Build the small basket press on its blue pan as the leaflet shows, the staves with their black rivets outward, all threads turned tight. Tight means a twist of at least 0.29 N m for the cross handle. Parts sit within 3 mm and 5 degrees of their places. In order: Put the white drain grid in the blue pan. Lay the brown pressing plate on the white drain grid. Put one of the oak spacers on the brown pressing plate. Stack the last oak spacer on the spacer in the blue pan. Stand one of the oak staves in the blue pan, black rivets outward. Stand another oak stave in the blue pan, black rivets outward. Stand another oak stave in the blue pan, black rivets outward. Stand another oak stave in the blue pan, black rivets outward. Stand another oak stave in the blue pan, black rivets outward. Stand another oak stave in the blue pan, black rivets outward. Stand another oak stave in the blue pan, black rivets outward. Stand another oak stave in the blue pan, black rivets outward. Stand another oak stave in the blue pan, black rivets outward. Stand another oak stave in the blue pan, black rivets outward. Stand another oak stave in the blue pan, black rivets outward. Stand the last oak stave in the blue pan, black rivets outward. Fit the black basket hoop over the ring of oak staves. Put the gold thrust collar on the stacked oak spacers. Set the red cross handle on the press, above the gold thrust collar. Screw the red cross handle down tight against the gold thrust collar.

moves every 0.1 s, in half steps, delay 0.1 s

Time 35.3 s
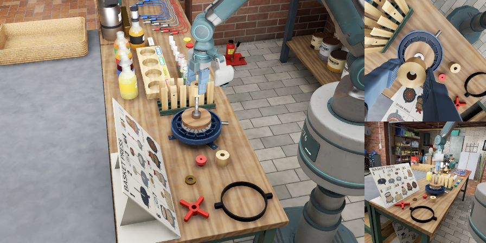C541 R513707528500600500558501418049e582577511

R502578497
R504576498
R503568500
R503550500
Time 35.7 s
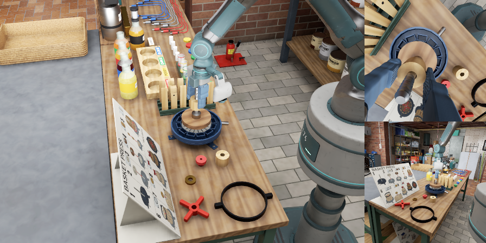C541 R513723528500600500558500418049e573584513

R501528498
R502510497
hold
hold
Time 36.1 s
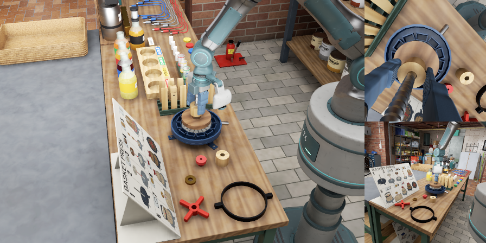C541 R513729528499600500558501418049e569588514

hold
R503500500500500500513
hold
hold
hold
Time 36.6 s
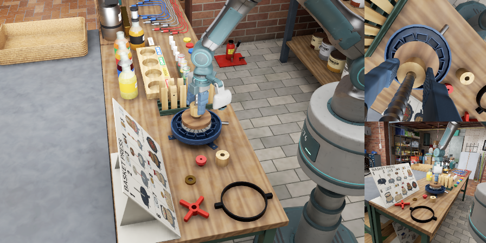C541 R513729528499600501558501418060e569588514

R502480497
R505452494
R505420494
R505396496
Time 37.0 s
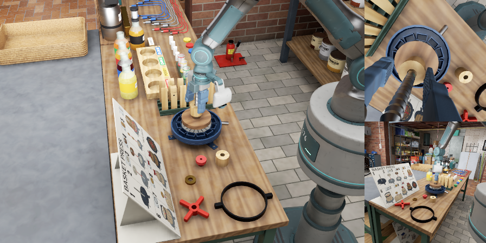C541 R513725528499600500558501418062e572586514

R504390498
R502398497500500497500
R505420489501500496506
R512450477502502497500
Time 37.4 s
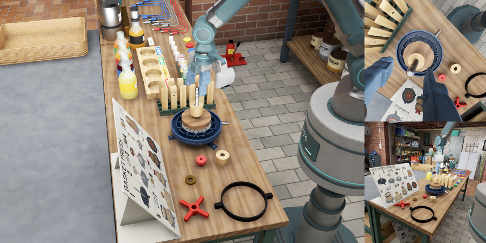C541 R514704527499600500558501418062e583576511

R523484455505504493500
R537512431506506487500
R543538413509508484500
R546560415510510485500
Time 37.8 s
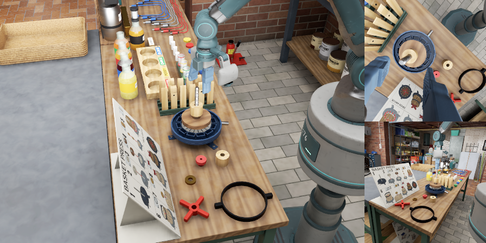C541 R518699519504600503555500417068e586573505

R545576424509508487500
R544586433505506489500
R543592437502506492500
R543594439501504494500
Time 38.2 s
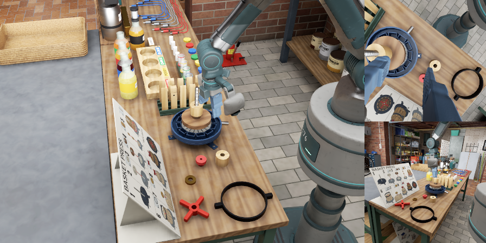C541 R527715503515598510551501414068e578578497

R542596443501504494500
R536598449501504494500
R529592461503502495500
R518576476502502496500
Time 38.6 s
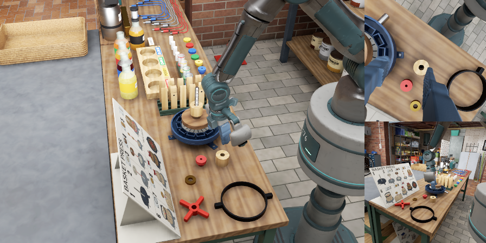C541 R534735491520597511548500412068e567589489

R510548490
R504520497
hold
hold
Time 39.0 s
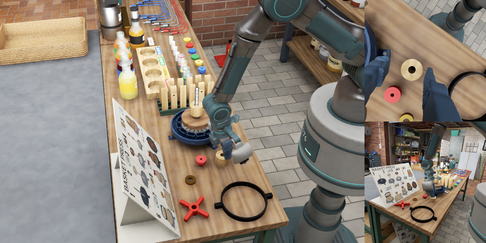C541 R537747487522597512547501412068e561597485

hold
hold
R501498503
hold
hold
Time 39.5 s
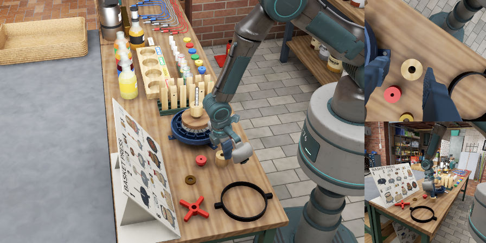C541 R537747488522597512547500412068e561597485

hold
R500512500
R500526500
R502536501
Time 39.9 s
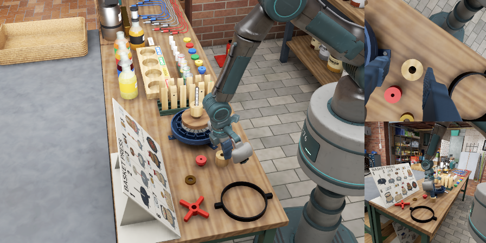C541 R536748488522597512547500412068e560598485

R502534501
R503528504
R500520504
R501510503
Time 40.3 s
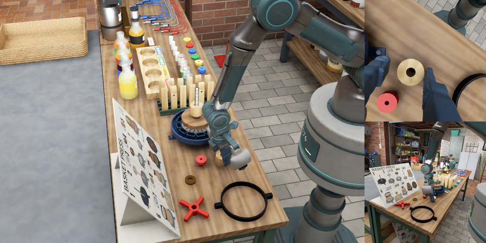C541 R536755488522597512547500412068e556604485

hold
R502498501
R502498501500500500467
hold
hold
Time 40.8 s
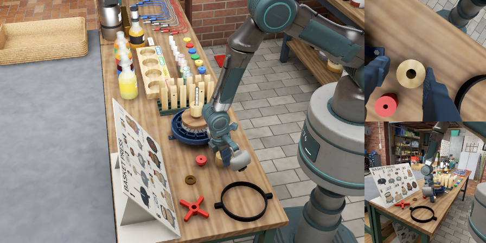C541 R536757488522597512547500412068e555605485

hold
hold
hold
R502492501
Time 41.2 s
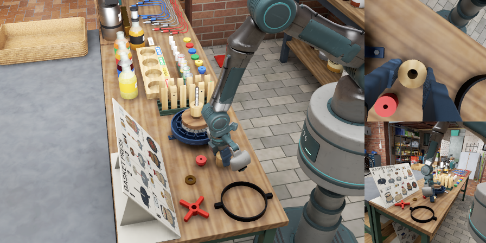C541 R536757488522597512547500412047e555605485

R502468501
R500440504
R495410518
R490396531
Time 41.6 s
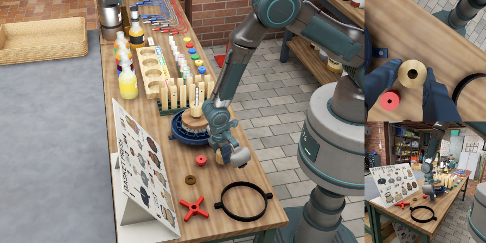C541 R536751489522597512547500412047e559600486

R482392545
R479394552
R476394553
R474394547
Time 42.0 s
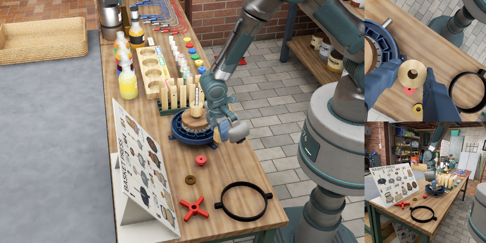C541 R533729497521597511547500412047e570586493

R474392543
R470394543
R465404552
R458422566
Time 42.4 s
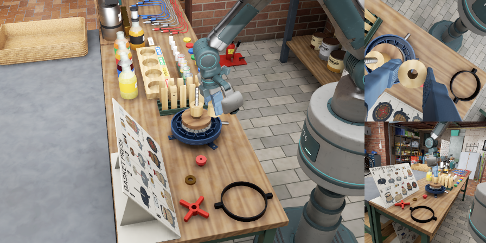C541 R527708506521597511547500412047e580577498

R450444580
R447466585
R457490570
R474506548
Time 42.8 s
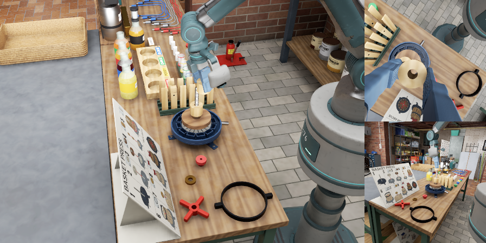C541 R517695522522597511547499412047e580578505

R489508521
hold
hold
hold
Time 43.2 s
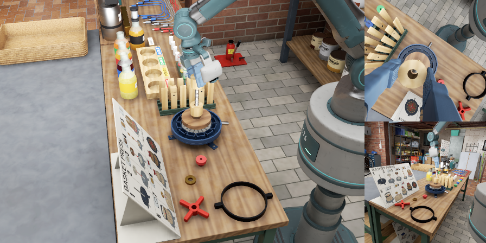C541 R513697528522597511547500412047e577580508

hold
hold
hold
R504498497
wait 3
R500508500
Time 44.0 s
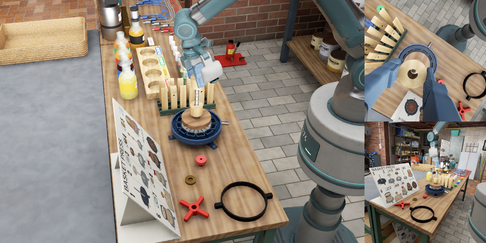C541 R513697528522597512547500412047e577580508

R500520500499500502500
R500528500
R503530499
R503540499
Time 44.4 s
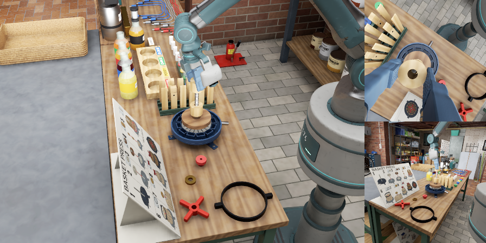C541 R513701528521597511547500412047e575582508

R503550499
R501562498
R501562498
R504548497
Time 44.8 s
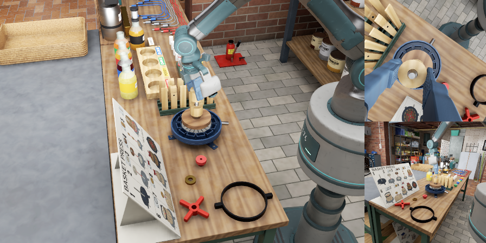C541 R513713528522597511547500412047e570587509

R504528497
R503510499
R503502499
hold
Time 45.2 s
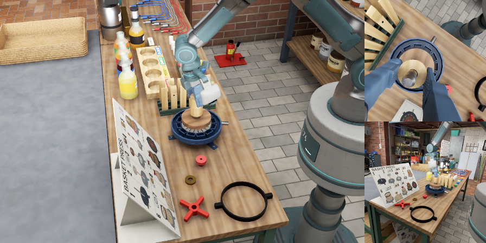C541 R513719528521597511547500412047e567590509

hold
R503500499500500500515
hold
hold
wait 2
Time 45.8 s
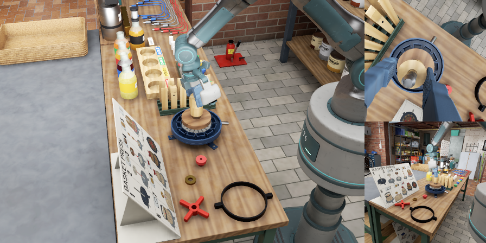C541 R513719528521597511547500412062e567590509

hold
R502482496
R503454495
R506426494
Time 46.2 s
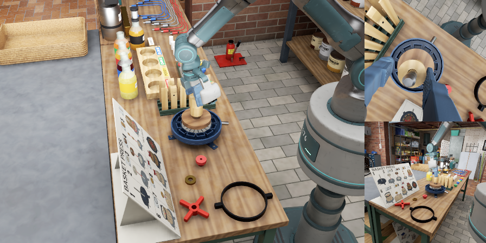C541 R513717528521597511547500412062e567590509

R505408496
R504414502500500500460
R504438514499502502500
R506468540498506504500
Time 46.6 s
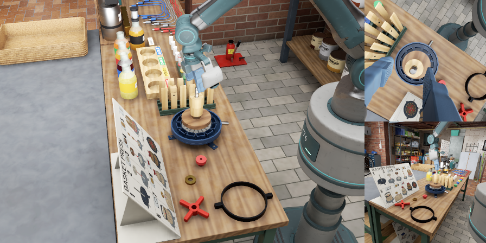C541 R513700528521597511547500412062e575582508

R510490571496512507500
R511506596494516511500
R512522608495520515500
R510538605494520517500
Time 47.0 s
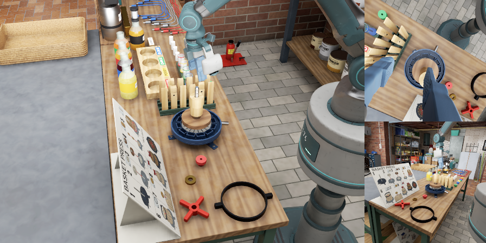C541 R515699544516599506539499408054e578580515

R508554598495520517500
R505566591497516514500
R505574588501510511500
R505570574502508509500
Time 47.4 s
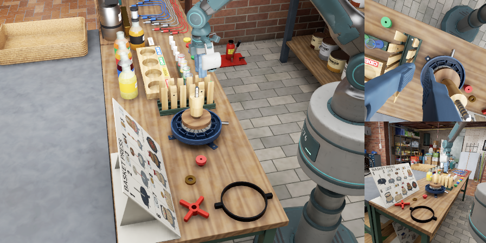C541 R516712564506600500526499403022e578585529

R505560551499510510500
R503538528500510508500
R504516511
R502502500502502502500
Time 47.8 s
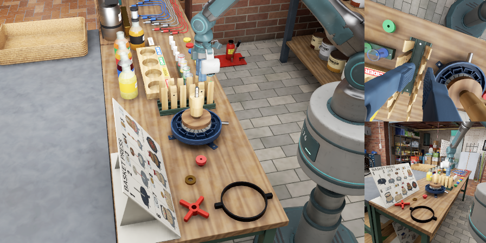C541 R516723575501600500520499402022e575593538

hold
hold
R500512498
R499528496
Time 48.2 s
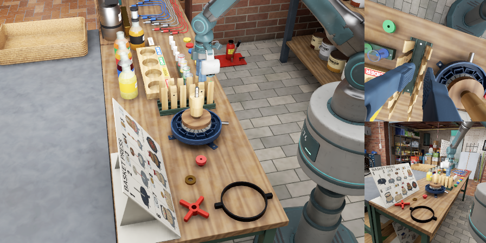C541 R516723575500600500520500402022e575593538

R499538496
R500534498
R502528502
R502520502500500500478
